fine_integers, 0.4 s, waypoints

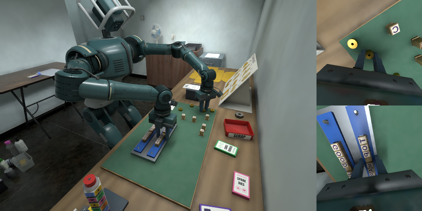R 470 -239 45, 0 0 -100, 100 0 0, 33. L 591 87 30, 1 0 -100, -68 -73 -1, 24. Base. Camera 686 -713 511, -38 77 -51, 90 43 -2
47046,-23883,4484,22256,22160,-17,3280,59066,8687,2954,-29196,11449,-90,2370,0,0,0

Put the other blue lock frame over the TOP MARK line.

47052,-23882,4312,22241,22154,-1,4280,59284,9391,3573,-29197,11446,-92,0,6,-14,-1
